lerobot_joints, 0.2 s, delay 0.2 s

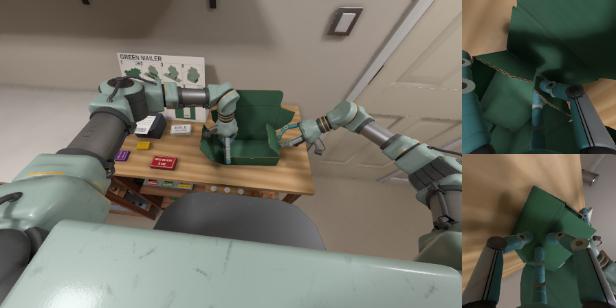R joints 61 46 -71 80 -84 77 82, 521 -167 933, -6 74 -67, -5 66 75, 24, tips 0 -20 146, 16 13 146, -16 11 146. L joints 82 19 -101 84 -121 92 110, 515 70 897, -6 -1 -100, 31 95 -2, 66, tips 0 10 145, 94 -52 131, -2 -5 141. Torso joints 434. Base. Head 6 56. Camera 94 5 1457, 55 6 -84, 11 -99 0
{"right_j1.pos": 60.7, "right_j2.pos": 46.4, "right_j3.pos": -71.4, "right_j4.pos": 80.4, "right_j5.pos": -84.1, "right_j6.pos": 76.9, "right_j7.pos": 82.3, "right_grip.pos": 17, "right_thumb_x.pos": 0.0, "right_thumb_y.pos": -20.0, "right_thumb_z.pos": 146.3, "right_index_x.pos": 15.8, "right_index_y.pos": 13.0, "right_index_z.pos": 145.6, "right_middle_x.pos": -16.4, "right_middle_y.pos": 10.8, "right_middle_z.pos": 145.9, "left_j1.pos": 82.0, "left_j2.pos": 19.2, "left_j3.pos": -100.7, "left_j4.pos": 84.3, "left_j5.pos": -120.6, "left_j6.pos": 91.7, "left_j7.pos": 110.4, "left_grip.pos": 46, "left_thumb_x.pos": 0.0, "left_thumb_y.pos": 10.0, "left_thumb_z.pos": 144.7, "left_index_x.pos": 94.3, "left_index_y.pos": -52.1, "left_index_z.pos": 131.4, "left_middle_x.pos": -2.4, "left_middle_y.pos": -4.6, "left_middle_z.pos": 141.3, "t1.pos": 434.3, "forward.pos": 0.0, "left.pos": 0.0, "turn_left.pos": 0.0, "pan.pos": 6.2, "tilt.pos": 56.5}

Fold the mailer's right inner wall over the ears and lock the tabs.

{"right_j1.pos": 67.7, "right_j2.pos": 44.6, "right_j3.pos": -79.1, "right_j4.pos": 86.6, "right_j5.pos": -97.8, "right_j6.pos": 77.3, "right_j7.pos": 96.9, "right_grip.pos": 18, "right_thumb_x.pos": 0.0, "right_thumb_y.pos": -20.2, "right_thumb_z.pos": 146.3, "right_index_x.pos": 19.1, "right_index_y.pos": 9.5, "right_index_z.pos": 148.6, "right_middle_x.pos": -18.1, "right_middle_y.pos": 9.4, "right_middle_z.pos": 148.0, "left_j1.pos": 82.0, "left_j2.pos": 19.1, "left_j3.pos": -100.9, "left_j4.pos": 84.7, "left_j5.pos": -121.7, "left_j6.pos": 91.3, "left_j7.pos": 111.9, "left_grip.pos": 36, "left_thumb_x.pos": 0.0, "left_thumb_y.pos": 2.8, "left_thumb_z.pos": 140.9, "left_index_x.pos": 86.3, "left_index_y.pos": -50.6, "left_index_z.pos": 136.7, "left_middle_x.pos": 3.4, "left_middle_y.pos": 2.1, "left_middle_z.pos": 136.6, "t1.pos": 433.9, "forward.pos": 0.0, "left.pos": 0.1, "turn_left.pos": 0.0, "pan.pos": 6.2, "tilt.pos": 56.5}
